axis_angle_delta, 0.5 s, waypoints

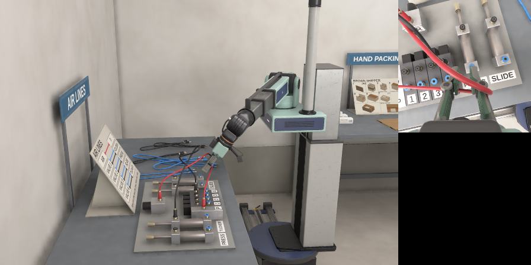R 515 594 956, 56 -9 -82, -19 -98 -2, 18. Base. Camera 632 2211 1591, -5 -96 -28, -100 6 -1

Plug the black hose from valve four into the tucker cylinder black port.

position: 0.7 4.2 3.1; rotation: -0.19 0.98 0.11 4.1; gripper: 1.5
base: 0.0 0.0 0.0
